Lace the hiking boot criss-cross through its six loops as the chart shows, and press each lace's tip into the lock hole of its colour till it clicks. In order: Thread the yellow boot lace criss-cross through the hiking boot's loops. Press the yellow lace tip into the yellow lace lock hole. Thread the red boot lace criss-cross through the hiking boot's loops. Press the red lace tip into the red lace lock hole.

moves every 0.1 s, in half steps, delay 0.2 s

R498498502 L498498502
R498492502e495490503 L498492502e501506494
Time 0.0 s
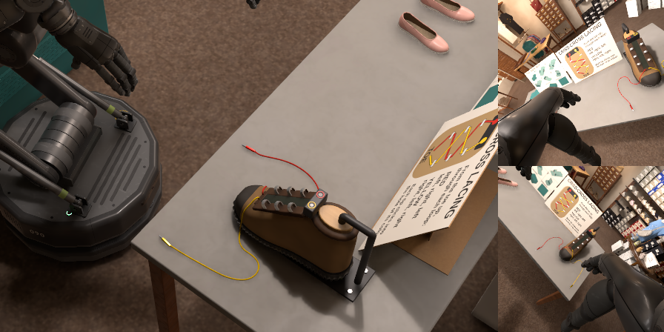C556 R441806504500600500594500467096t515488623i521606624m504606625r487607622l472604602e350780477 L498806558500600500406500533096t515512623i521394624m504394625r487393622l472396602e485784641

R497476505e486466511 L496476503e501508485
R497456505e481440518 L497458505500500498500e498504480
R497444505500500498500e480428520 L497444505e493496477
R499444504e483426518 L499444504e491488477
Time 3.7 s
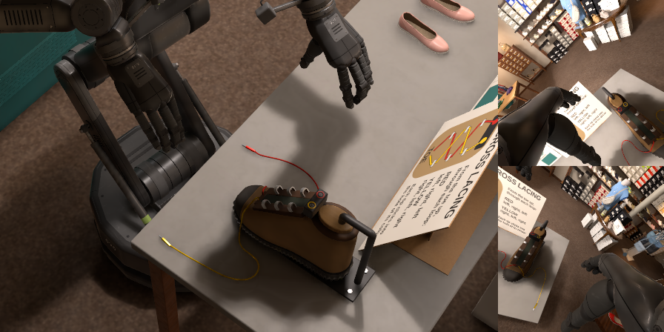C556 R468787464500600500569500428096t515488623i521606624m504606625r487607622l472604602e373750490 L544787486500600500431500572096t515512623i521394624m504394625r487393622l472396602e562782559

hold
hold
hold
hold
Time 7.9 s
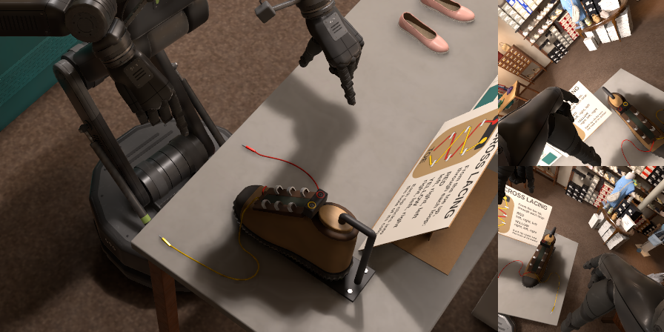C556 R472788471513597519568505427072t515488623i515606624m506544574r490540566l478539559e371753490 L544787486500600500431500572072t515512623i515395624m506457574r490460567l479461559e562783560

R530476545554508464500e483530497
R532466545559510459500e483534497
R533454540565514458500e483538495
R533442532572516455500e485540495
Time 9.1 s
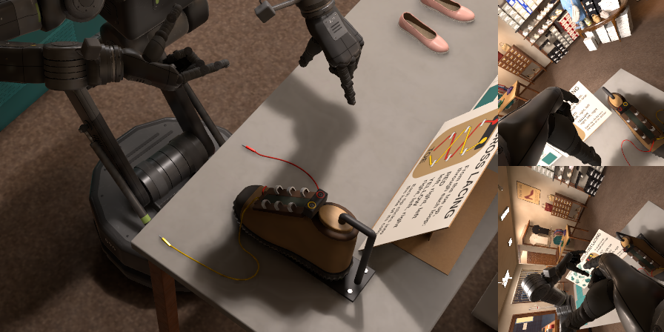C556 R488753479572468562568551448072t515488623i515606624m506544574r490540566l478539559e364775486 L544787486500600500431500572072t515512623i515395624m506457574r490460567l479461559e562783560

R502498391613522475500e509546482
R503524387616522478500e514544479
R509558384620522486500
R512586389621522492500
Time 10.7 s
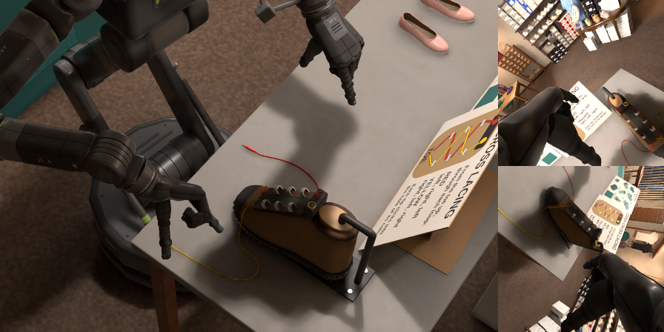C556 R483835431527575440577520560072t515488623i515606624m506544574r490540566l478539559e383802471 L544787486500600500431500572072t515512623i515395624m506457574r490460567l479461559e562783560

R472540571559502529500
R475526566553500528500
R477516560546498523500
R480506551539498521500
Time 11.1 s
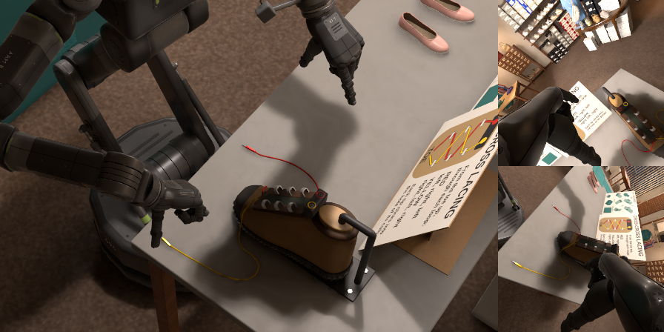C556 R476847447507597478576509565072t515488623i515606624m506544574r490540566l478539559e388805469 L544787486500600500431500572072t515512623i515395624m506457574r490460567l479461559e562783560

R482502542532498518500
R484498534526498515500
R489498527520498510500
R493498518514498507500
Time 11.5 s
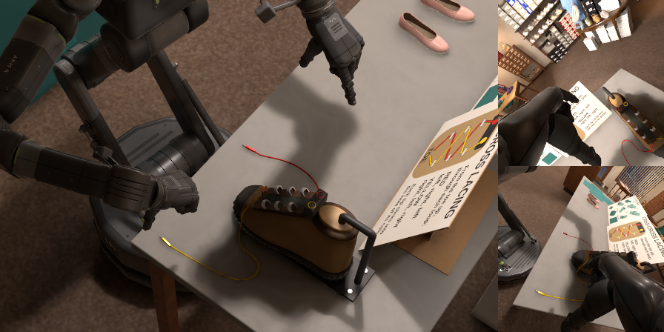C556 R472849457494600504574502567072t515488623i515606624m506544574r490540566l478539559e390807468 L544787486500600500431500572072t515512623i515395624m506457574r490460567l479461559e562783560

R496498511
hold
hold
hold
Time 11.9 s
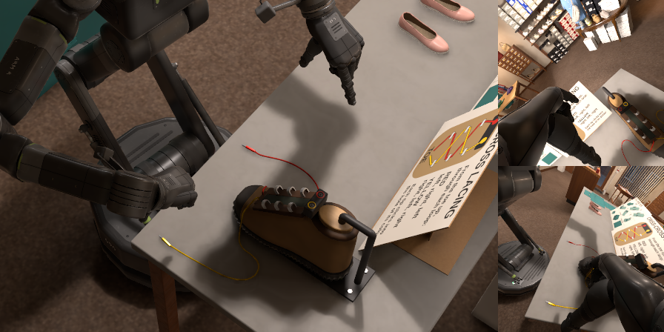C556 R470849460489599512573500568072t515488623i515606624m506544574r490540566l478539559e391807467 L544787486500600500431500572072t515512623i515395624m506457574r490460567l479461559e562783560

hold
hold
R501496504
hold
R501494504
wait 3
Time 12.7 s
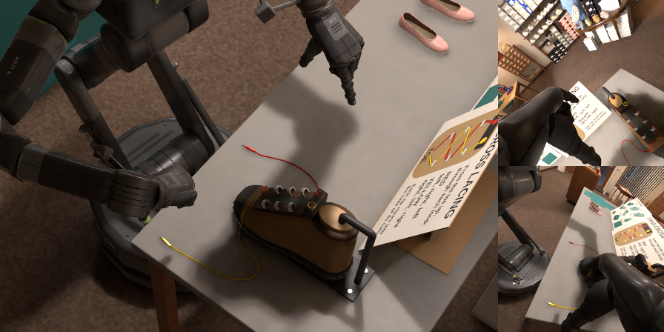C556 R470848460489599512573500568072t515488623i515606624m506544574r490540566l478539559e391807467 L544787486500600500431500572072t515512623i515395624m506457574r490460567l479461559e562783560

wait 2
L500496500498500498500
L499494494495502497500
L495488485490502492500e498486500
L491480475483504485500e498476502
L489472466476508480500e501472504
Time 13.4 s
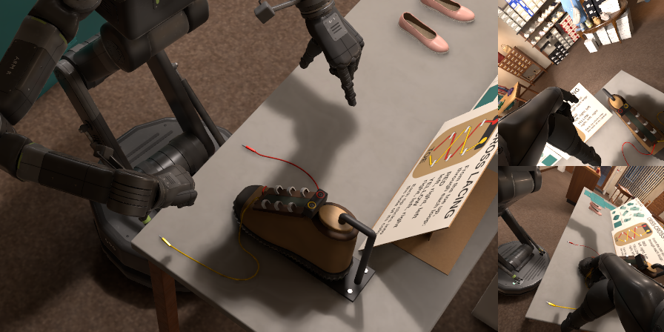C556 R471848460489599512573500568072t515488623i515606624m506544574r490540566l478539559e391807467 L544786484502600497431504573072t515512623i515395624m506457574r490460567l479461559e562782560

L483468457471512477500e499466506
L478464451468516474500e497460507
L473458446465520468500e496452509
L466458446462526465500e496452511
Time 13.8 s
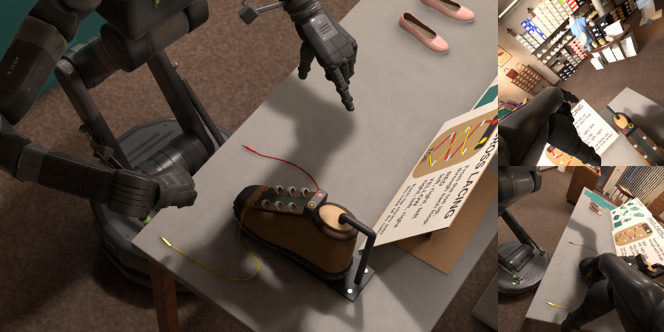C556 R470848460489599512573500568072t515488623i515606624m506544574r490540566l478539559e391807467 L541780475517596479439527575072t515512623i515395624m506457574r490460567l479461559e562775561

L458460445462532463500e495448513
L451464449466538462500e493442518
L446474456472542461500e490438520
L442486467477548460500e489434525
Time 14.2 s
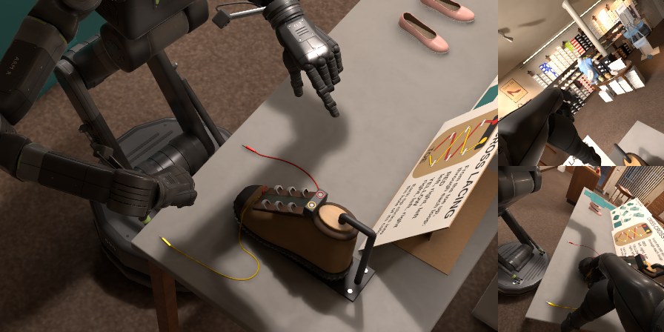C556 R470848460489599512573500568072t515488623i515606624m506544574r490540566l478539559e391807467 L534772462532582452465557574072t515512623i515395624m506457574r490460567l479461559e561764563

L442504477484552462500e487436527
L449520490492552463500e488440529
R501498504 L460540502503552465500e486442531
L473554516512550467500e484442534
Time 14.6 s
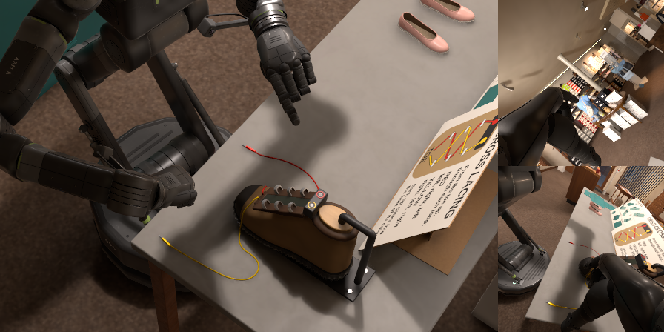C556 R470848460489599512573500568072t515488623i515606624m506544574r490540566l478539559e391807467 L523772455533566433507569572072t515512623i515395624m506457574r490460567l479461559e558752569

L488564529518546470500e483442536
L503572542525542472500e481446537
L519574553530536478500e481450537
L531572563535530481500e479454537
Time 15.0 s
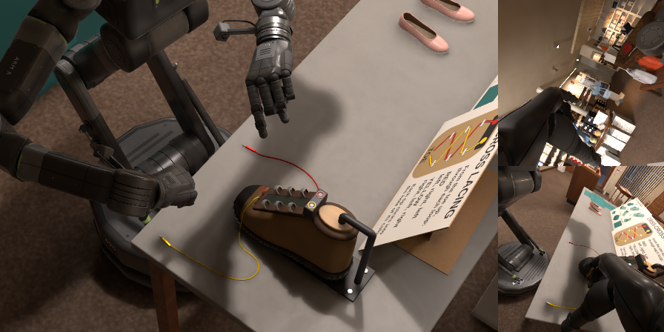C556 R471848460489599512573500568072t515488623i515606624m506544574r490540566l478539559e391807467 L519785459526568431544555571072t515512623i515395624m506457574r490460567l479461559e555741575

L538564568536524485500e478456533
L540556567534518487500
L540546565531512490500
L537538560529510492500
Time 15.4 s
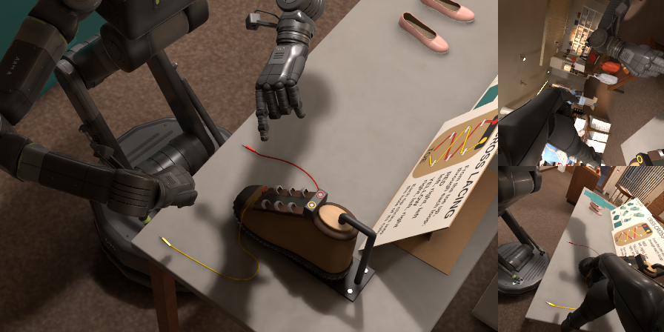C556 R471848460489599512573500568072t515488623i515606624m506544574r490540566l478539559e391807467 L526799472523579444562533572072t515512623i515395624m506457574r490460567l479461559e552733583

L533528552524506495500
L525518542518504496500
L516512527512502498500
L509504513
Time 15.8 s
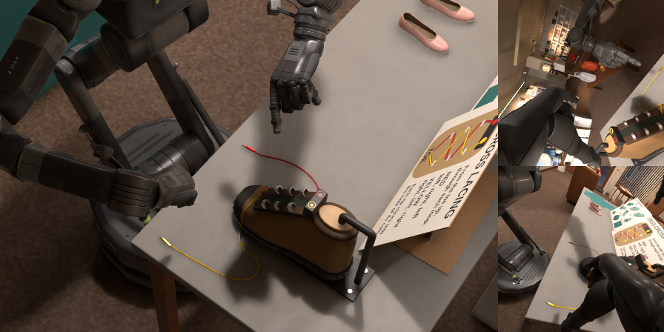C556 R470848460489599512573500568072t515488623i515606624m506544574r490540566l478539559e391807467 L533806483524587456567518572072t515512623i515395624m506457574r490460567l479461559e550728587

L503500505
hold
hold
hold
hold
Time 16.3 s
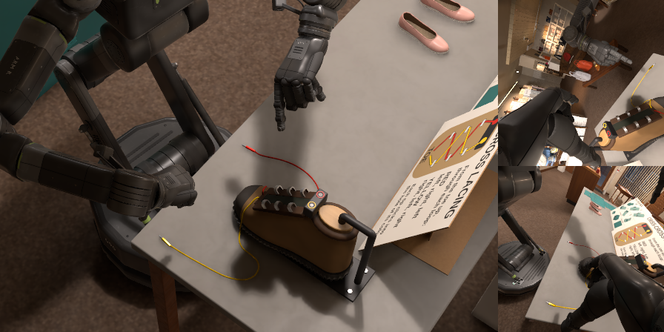C556 R470848460489599512573500568072t515488623i515606624m506544574r490540566l478539559e391807467 L534806484524588458567516573072t515512623i515395624m506457574r490460567l479461559e549728587

hold
L499496504
L499496506
hold
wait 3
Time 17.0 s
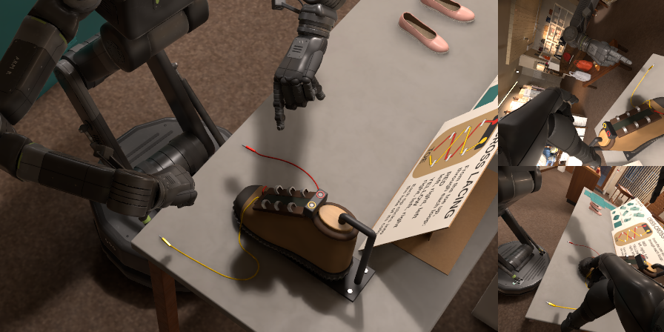C556 R470848460489599512573500568072t515488623i515606624m506544574r490540566l478539559e391807467 L534806485524588458567516573072t515512623i515395624m506457574r490460567l479461559e549727587

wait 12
R500508502t500502501i500498501 L500506500t500498501i500508502
R500518502t500507502i500493502 L498518498t500493502i500513502
R498534502t500512501i500488501 L497532495t500488501i500516497
R498542502t500513500i500489500 L494542493t500487500i500512493
R500548502t500509500i500492498 L494546493t500491500i500510486
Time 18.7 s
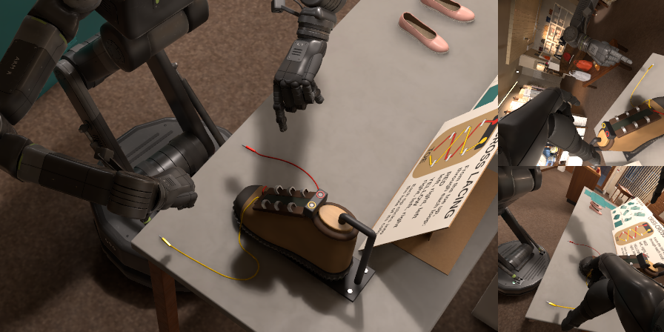C556 R470852460489599511573500568061t515494625i515597626m506544574r490540566l478539559e391808468 L533810484524588458567516573058t515506625i515409625m506457574r490460567l479461559e550729585

R500548502i500491489 L494546493i501511486
R498548502i500488483 L494546493t500497496i501510490
R498548502t500500497i501490485 L494546491t500493490i501510496
R498548502t500505492i501491493 L494546493t500488483i501510500
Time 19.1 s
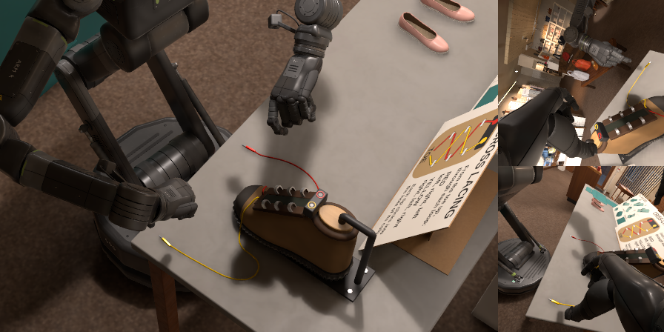C556 R470862460489599512573500568043t515504625i515581615m506544574r490540566l478539559e391811469 L532819482524588458567516573040t515496624i516424608m506457574r490460567l479461559e554736580

R498548502t500511484i501490498e504510501 L494548493t500489485i501511500
R498548502t500510484i501488500 L494546493t501491492i501505500
R500546502t501509489i501492500 L494546493t501492498i500504500
R498548502t502509496i501495500 L494546493t501489500i500502500
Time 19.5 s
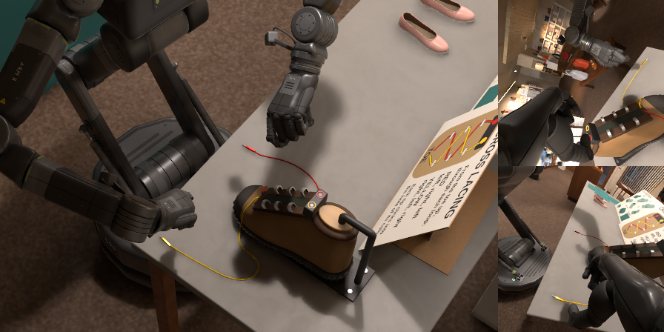C556 R470872460489599512573500568026t516515610i517568608m506543574r490540566l478539559e392814469 L531829480524588459567516573020t516482607i518436608m506457574r490460567l479461559e557743575

R498546502t502512499i501497500 L494546493t501491500
R499542504t501510500i500498500 L496540493t501496499i501503499
R501536504t500508500 L495534495t501496497i502509496m500500498r500500498l500500499
R500530502t500501499i501494498m500500499r500500499 L495528497t500499500i500501500m500499500r500500499l500500501e498522482
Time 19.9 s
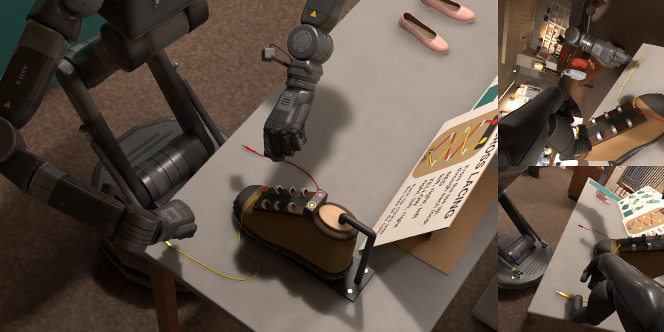C556 R470882460489599512573500568011t517527607i518563608m506543574r490540566l478539559e393818470 L530838478524588458567516573009t517471607i518438608m506457574r490460567l479461559e560751571

R500524502t500497500i500499500m500500501r499500500 L496522499t500499500i499499500l500500501
R500520502t500502500m500500501r500500501 L498518498t500499501i499496502m500500501r500500501
R498518502t500505498i500497498m500500499r500500499l501501499 L500518498
R500518502t500501500i500501500m500501500r500501500l501500500 L500520498
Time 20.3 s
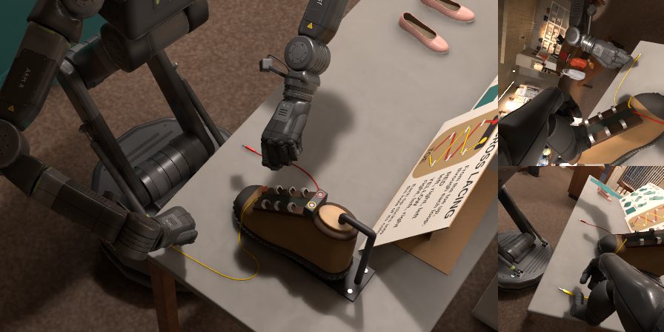C556 R470887460489599512573500568008t517529606i518561608m506543574r490540566l478539559e394820470 L529843476524588458567516573006t517469606i518440607m506456574r490460566l479461560e560755568

R500518502t500501500 L498518498i500499500
R500516502t500500501m500500501r500500501l500500501 L498514498
R500510502 L498510498
R500504502
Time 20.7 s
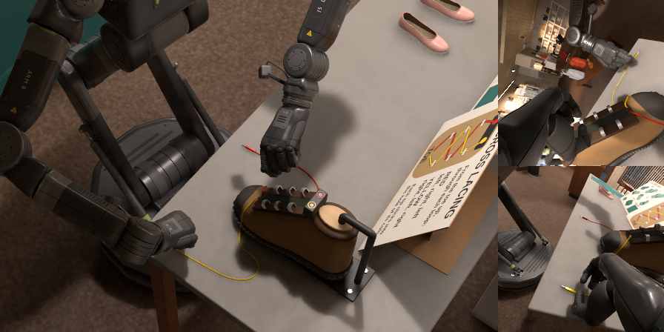C556 R470891460489599512573500568006t517532606i518562608m506544574r490540566l479539559e395822471 L529847475524588458567516573006t517468606i518438608m506457574r490460566l479461560e561759567

hold
hold
hold
R499510504500498500500
R497522505500494500500
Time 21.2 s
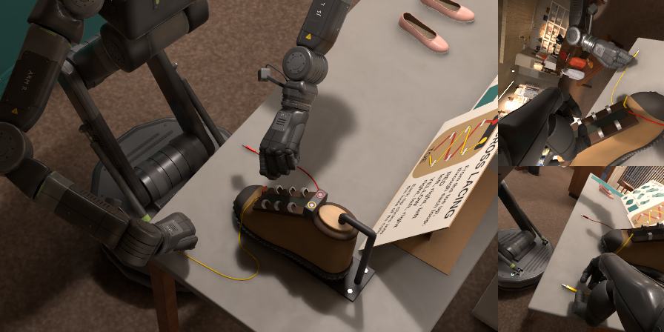C556 R470892460489599512573500568005t517532606i518562608m506544574r490540566l479539560e396822471 L529848475524588458567516573006t517468606i518438608m506457574r490460566l479461560e561759566

R497526505
R501520504
R501514504
R500508502
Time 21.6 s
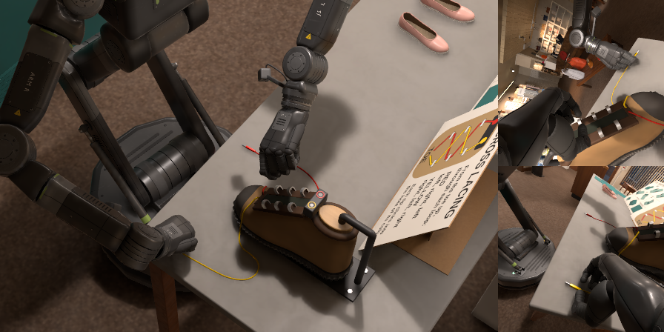C556 R469897461489599512572500570005t517532606i518562608m506544574r490540566l479539560e397825471 L529848475524588458567516573006t517468606i518438608m506457574r490460566l479461560e561759566

hold
hold
hold
Rt500504500i500495500
hold
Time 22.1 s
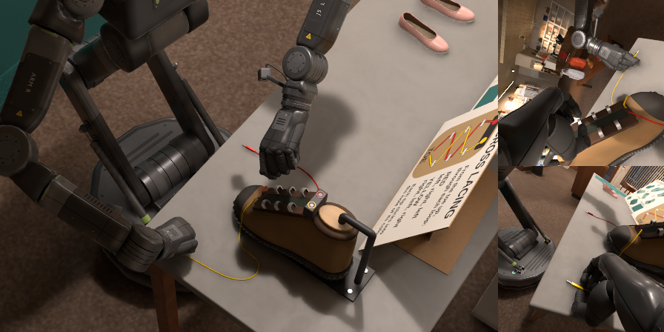C556 R469898461489599511572500570005t518533606i518562608m506544574r490540566l479539560e398825471 L529848475524588458567516573006t517468606i518438608m506457574r490460566l479461560e561759566

Ri500495500
Rt500502501i501496501
Ri501496501
Rt500502500i501495500
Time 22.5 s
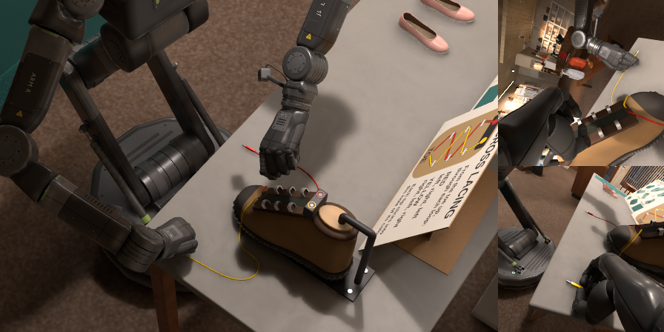C556 R470898461489599511572500570000t518536606i519556608m506543574r490540566l479539560e398825471 L529848475524588458567516573006t517468606i518438608m506457574r490460566l479461560e561759566

Rt500499500i499500500
Rt500502498i500497498m500500499r500500499l500500499
R498496502m500500497r500500497l500500498
R498488502t501503499i501496499l500500497
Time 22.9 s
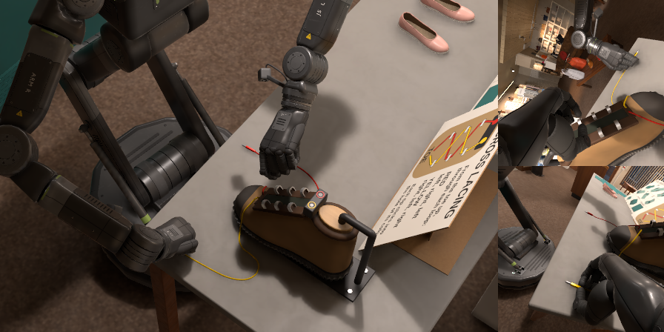C556 R470898461489599511572500570000t518537606i519554608m506543574r490540566l479539560e398825471 L529848475524588458567516573006t517468606i518438608m506457574r490460566l479461560e561759566

R498474502m500500497r500500497
R500464502t501504499i501496498r500501498l501501498e491478494
R500466502t500506498i500495497m500500497r500500497l501501498
R501480504m500500497r500500497l501501498
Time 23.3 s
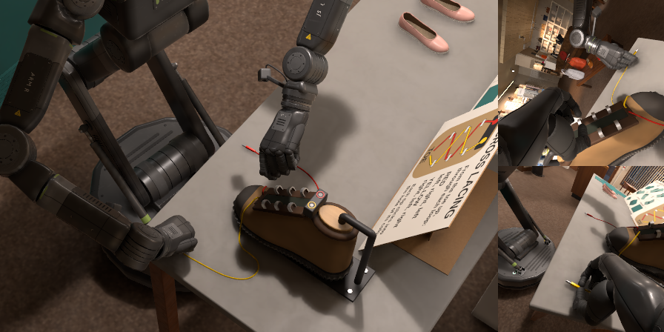C556 R469894461489599511572500570000t518537606i520553608m506543570r490540563l479539556e396823471 L529848475524588458567516573006t517468606i518438608m506457574r490460566l479461560e561759566

Ri501495497m500500497r500500497l500500498
Rm500500497r500501497l500500498
Rm500500497l500500498
R500496502
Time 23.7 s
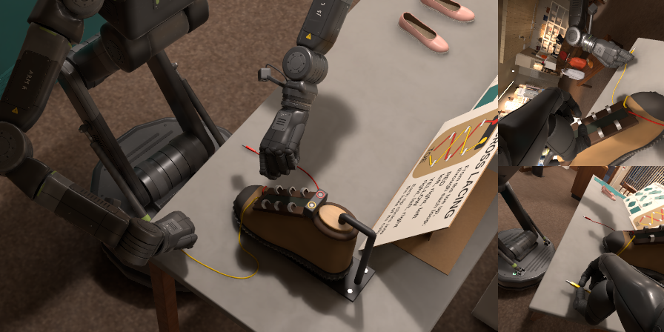C556 R469892461489599511572500570000t518538606i519553608m506544567r490541559l479540554e396822470 L529848475524588458567516573006t517468606i518438608m506457574r490460566l479461560e561759566

R500488502m500501498r500501498l500501498
R502478502500502500500
R509466504497514496500
R518460507496528493500m500501499r499501499
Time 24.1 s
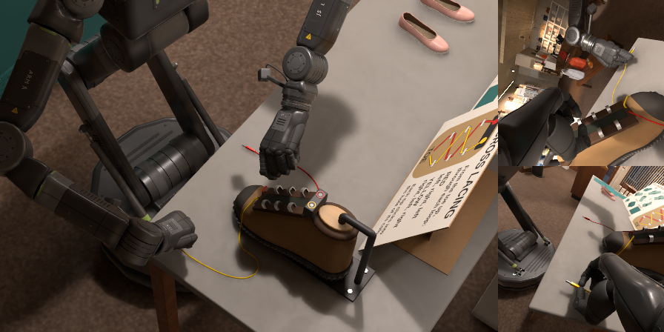C556 R470890461489599511572500570000t518538606i519553608m506544564r490542557l478541551e395821470 L529848475524588458567516573006t517468606i518438608m506457574r490460566l479461560e561759566

R528462509495546487500
R537466509494560483500
R541468510492568481500t501505497i501494496
R541468512492568481500t501507496i501493495
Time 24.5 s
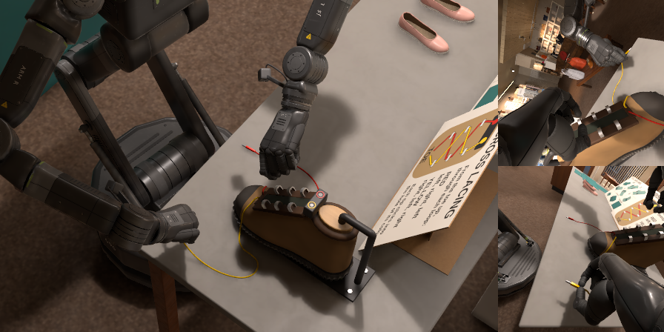C556 R475884461500600510588496547000t517538606i519553608m506545563r490543556l478541551e388817472 L529848475524588458567516573006t517468606i518438608m506457574r490460566l479461560e561759566

R539470512494562483500t501508496i502492495
R535474511494556483500t501509495i502491494
R533476512495550485500t501511494i501489493
R531476512495548485500t501510494i499490494l500501500
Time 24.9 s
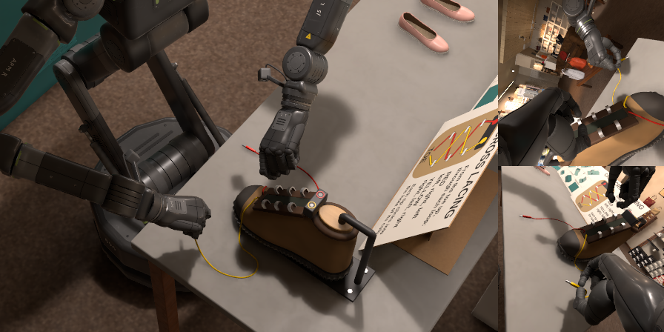C556 R483878463513599502599487506000t518538606i522552608m506545563r490543556l478541551e381811474 L529848475524588458567516573006t517468606i518438608m506457574r490460566l479461560e561759566

R531476512495546487500t502511494i501489493
R531478512495550487500t502510495i501490494
R537474511493556485500t502511494i501489493
R539472510494562481500t502512493
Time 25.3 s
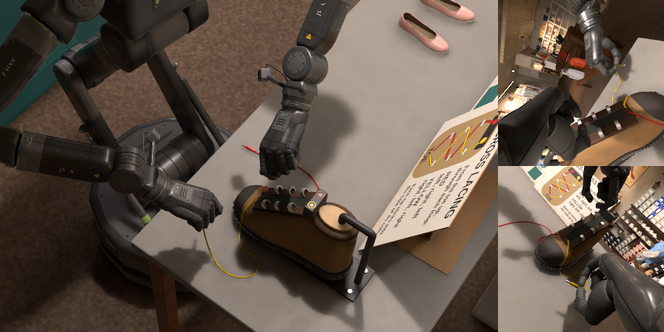C556 R489874465522597494594478475000t517538607i519552608m506545563r490543556l478542551e380815476 L529848475524588458567516573006t517468606i518438608m506457574r490460566l479461560e561759566

R537474511502564479500 L500500502
R529482510512560479500i502489492 L498502502
R521492512523552481500 L496504501
R515500513531546479500 L496504499
